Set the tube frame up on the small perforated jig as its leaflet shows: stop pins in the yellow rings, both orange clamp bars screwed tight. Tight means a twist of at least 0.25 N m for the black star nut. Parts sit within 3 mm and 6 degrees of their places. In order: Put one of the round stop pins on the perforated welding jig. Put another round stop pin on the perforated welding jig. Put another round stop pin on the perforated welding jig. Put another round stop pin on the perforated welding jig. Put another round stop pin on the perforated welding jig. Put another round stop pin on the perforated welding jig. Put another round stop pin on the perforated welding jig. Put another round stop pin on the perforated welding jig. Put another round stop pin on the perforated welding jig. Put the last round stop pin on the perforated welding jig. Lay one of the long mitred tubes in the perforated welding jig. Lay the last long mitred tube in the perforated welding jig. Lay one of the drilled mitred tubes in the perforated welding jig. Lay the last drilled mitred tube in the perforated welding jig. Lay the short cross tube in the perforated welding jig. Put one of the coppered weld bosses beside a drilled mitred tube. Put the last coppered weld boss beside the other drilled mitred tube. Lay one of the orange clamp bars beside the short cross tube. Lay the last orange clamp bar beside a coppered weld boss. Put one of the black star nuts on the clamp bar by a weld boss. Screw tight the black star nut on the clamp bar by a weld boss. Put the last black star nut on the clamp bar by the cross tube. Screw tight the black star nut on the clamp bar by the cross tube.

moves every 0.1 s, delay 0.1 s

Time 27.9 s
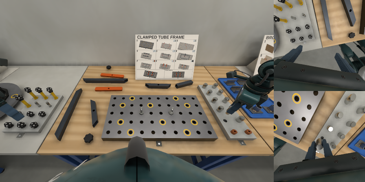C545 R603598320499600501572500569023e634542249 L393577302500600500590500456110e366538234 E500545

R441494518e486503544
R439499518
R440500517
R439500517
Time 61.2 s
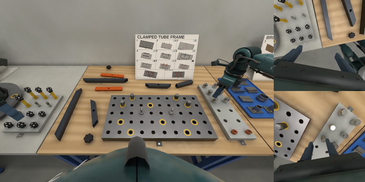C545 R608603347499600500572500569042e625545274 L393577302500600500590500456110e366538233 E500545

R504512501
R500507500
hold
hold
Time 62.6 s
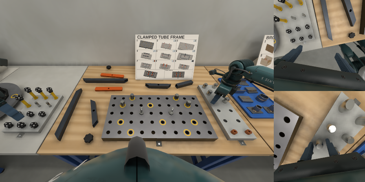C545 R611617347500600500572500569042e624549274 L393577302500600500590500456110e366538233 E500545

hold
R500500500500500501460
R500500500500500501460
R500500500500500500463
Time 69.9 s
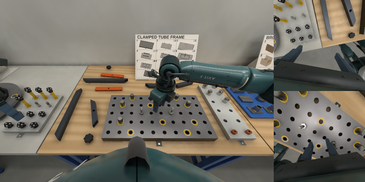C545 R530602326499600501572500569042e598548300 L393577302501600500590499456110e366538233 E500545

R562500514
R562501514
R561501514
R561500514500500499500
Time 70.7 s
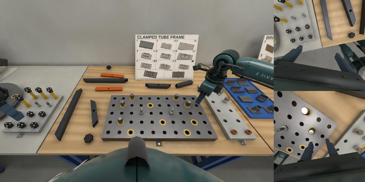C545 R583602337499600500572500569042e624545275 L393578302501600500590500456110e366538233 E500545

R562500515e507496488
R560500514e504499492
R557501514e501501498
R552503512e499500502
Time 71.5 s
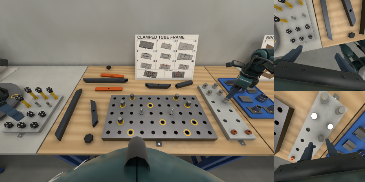C545 R627605347499600500572500569042e626545272 L393578302500600500590500456110e366538233 E500545

R501509501
hold
hold
hold
hold
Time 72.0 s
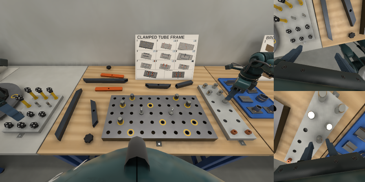C545 R627608347500600500572500569042e625546272 L393578302500600500590500456110e366538233 E500545

R499507499
R499513499
R500517499
R500517500
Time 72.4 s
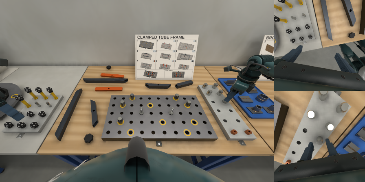C545 R627612347500600500572500569042e625547272 L393578302500600500590500456110e366538233 E500545

R500515500
R499510500
R499505500
hold
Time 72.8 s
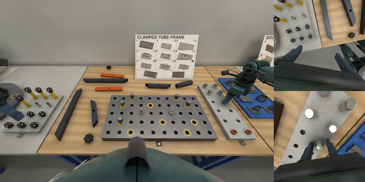C545 R627617347500600500572500569042e625549273 L393578302500600500590500456110e366538233 E500545

R500500500
R500500500500500500460
R500500500500500500460
R500500500500500500461
hold
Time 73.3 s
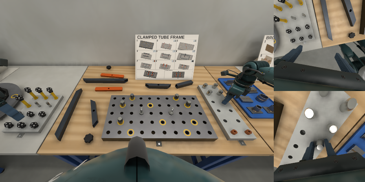C545 R627618347500600501572500569030e625549273 L393578302500600500590500456110e366538233 E500545

hold
hold
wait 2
R500491500
R500480500
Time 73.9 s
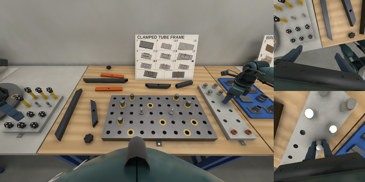C545 R627618347500600501572500569023e625549273 L393578302500600500590500456110e366538233 E500545

R498464499
R493454496
R478457487
R463466478
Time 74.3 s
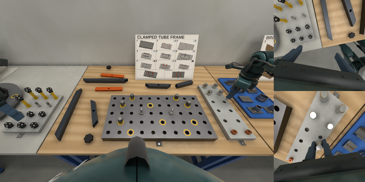C545 R625604346500600501572500569023e626545271 L393578302500600500590500456110e366538233 E500545

R453481471
R447494469
R445500468
R445501468e502497496
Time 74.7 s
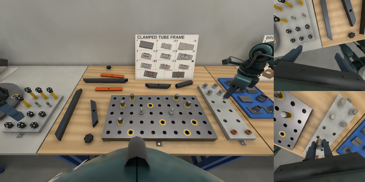C545 R610595337500600501572499569023e630542264 L393578302500600500590500456110e366538233 E500545

R445500468
R445501468
R450507470
R456514475
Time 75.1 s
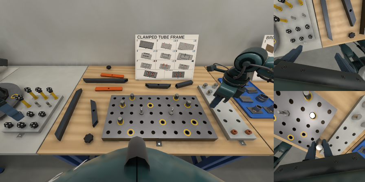C545 R584595322500600501572499569023e630542263 L393578302500600500590500456110e366538233 E500545

R470522483
R482526490
R493523496
R498516498
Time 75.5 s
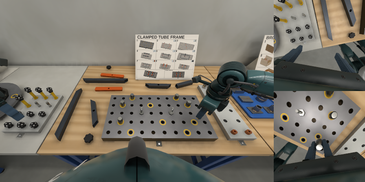C545 R570603315500600500572500569023e628545267 L393578302500600500590500456110e366538233 E500545

R500508499
hold
hold
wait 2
R499503501
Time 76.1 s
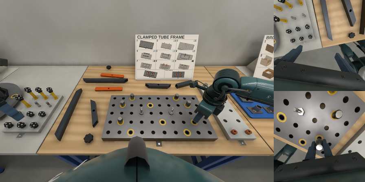C545 R570608314500600500572500569023e628546267 L393578302500600500590500456110e366538233 E500545

R499506501
R500507500
R500506500
R500507500
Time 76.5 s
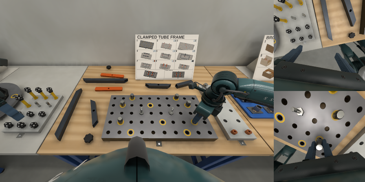C545 R570610314500600500572500569023e628547268 L393578302500600500590500456110e366538233 E500545

R500509500
R499511500
R499509500
R499505500
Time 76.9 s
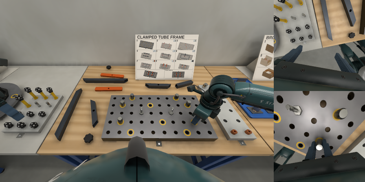C545 R570614314500600500572500569023e627548268 L393577302500600500590500456110e366538233 E500545

hold
hold
R499502500499500501519
hold
hold
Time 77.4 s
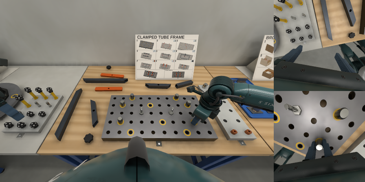C545 R570615314500600500572500569026e627549268 L393578302500600500590500456110e366538234 E500545

hold
hold
hold
R501491500
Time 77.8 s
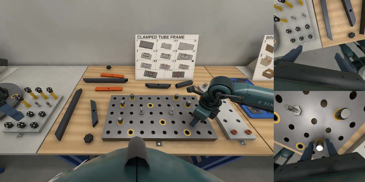C545 R570615314499600500572501569042e627549268 L393578302500600500590500456110e366538233 E500545

R502481502
R509472511
R518470521e501488500
R528479533e500490502
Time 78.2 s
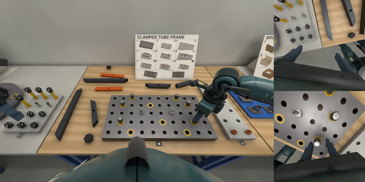C545 R572607317499600500572501569042e628547267 L393578302500600500590500456110e366538233 E500545

R535491542e497496507
R539497547501500499500e494500512
R541499548501500499500e492501515
R540500548e489499520
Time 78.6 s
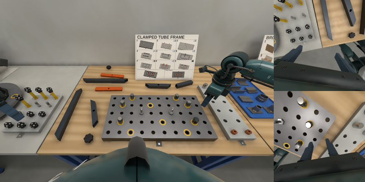C545 R587602335499600500572500569042e627544270 L393578302500600500590500456110e366538233 E500545

R539502547
R537502545
R533503540
R527506532
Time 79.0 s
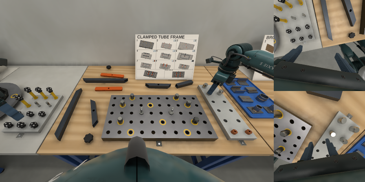C545 R604602354499600500572501569042e621544279 L393577302500600500590500456110e366538233 E500545

R520510524
R512513513
R504513505
R501509501
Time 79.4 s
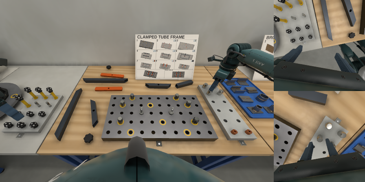C545 R611606362499600500572501569042e614546287 L393577302500600500590500456110e366538233 E500545

hold
hold
hold
hold
R500507500
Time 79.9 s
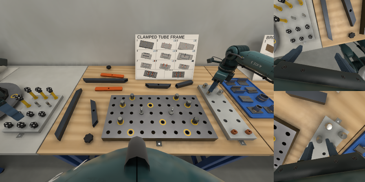C545 R611608362500600500572500569042e614547287 L393577302500600500590500456110e366538233 E500545

R500514500
R499518500
R500518500
R500514499
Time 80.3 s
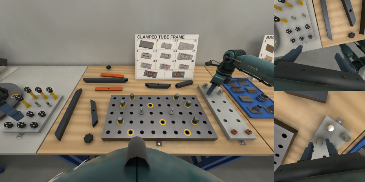C545 R611614362500600500572500569042e613549288 L393577302500600500590500456110e366538233 E500545

R500510499
R500505500
hold
hold
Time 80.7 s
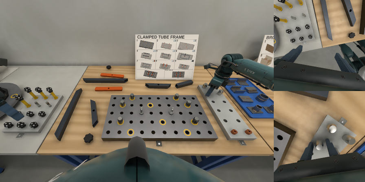C545 R611617362500600500572500569042e613550288 L393577302500600500590500456110e366538233 E500545

R500500500500500500460
R500500500500500500460
R500500500500500500462
hold
hold
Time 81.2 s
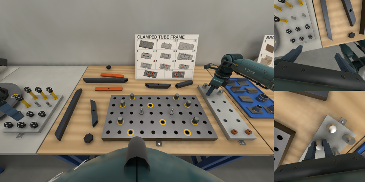C545 R611617362500600500572500569024e613551288 L393577302500600500590500456110e366538233 E500545

hold
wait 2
R500491500
R499480500
R497465499
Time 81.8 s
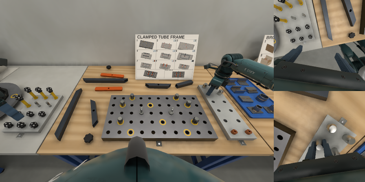C545 R611616362500600500572500569023e613550288 L393577302500600500590500456110e366538233 E500545

R493455496
R478456489
R463466481
R452481475
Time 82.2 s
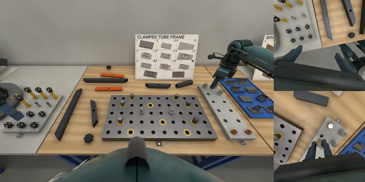C545 R609602361500600501572500569023e616544285 L393577302500600500590500456110e366538233 E500545

R447494472
R445500471
R444500470e500498500
R444500470
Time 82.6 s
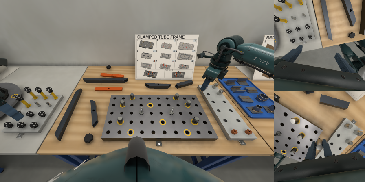C545 R585595349500600501572499569023e619543282 L393577302500600500590500456110e366538233 E500545

R443500471
R444501471
R444500471
R444500470
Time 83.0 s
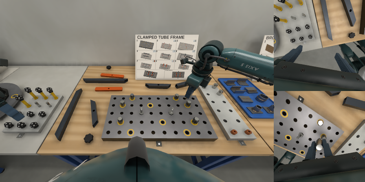C545 R564595338500600501572499569023e616543286 L393578302500600500590500456110e366538233 E500545

R445500471
R444500471e471500525
R445499472e469499525
R445499472e462500526
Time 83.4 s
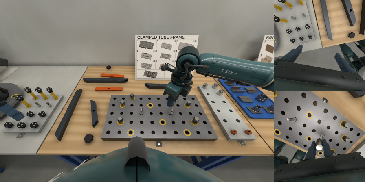C545 R537596325500600501572499569023e606544295 L393578302500600500590500456110e366538233 E500545

R446500472
R446499471
R446500471
R451506474
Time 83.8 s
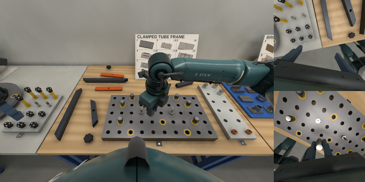C545 R514595313500600500572499569023e588544306 L393577302500600500590500456110e366538233 E500545

R458514479
R471521485
R484525491
R494521496
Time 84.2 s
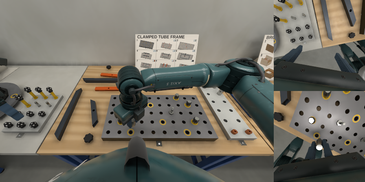C545 R497599304500600500572499569023e570547311 L393577302500600500590500456110e366538234 E500545

R498515499
R500508501
hold
hold
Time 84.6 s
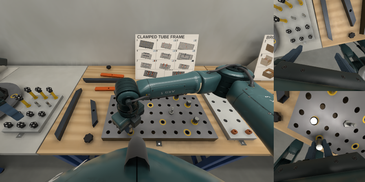C545 R494608303500600500572500569023e568551310 L393577302500600500590500456110e366538234 E500545

R500499500
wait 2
R500503500
R500506499
R500506499
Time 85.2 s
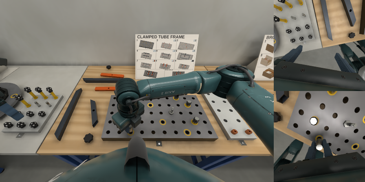C545 R494608303500600501572500569023e568552310 L393577302500600500590500456110e366538234 E500545

R499505500500500501500
R499507500
R500510500
R500511500
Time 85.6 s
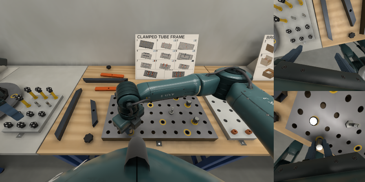C545 R494611303500600500572500569023e569553310 L393577302500600500590500456110e366538234 E500545

R500509500
R500505500
hold
hold
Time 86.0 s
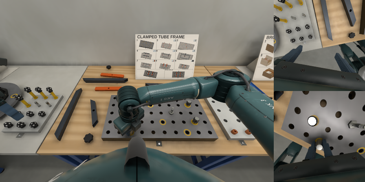C545 R494615303500600501572500569023e569555310 L393577302500600500590500456110e366538234 E500545

R499501500500500500519
hold
hold
hold
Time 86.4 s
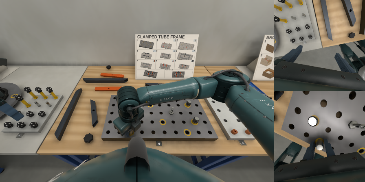C545 R494615303500600501572500569036e568555310 L393577302500600500590500456110e366538234 E500545

hold
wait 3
R501491500
R503481501
R513472506
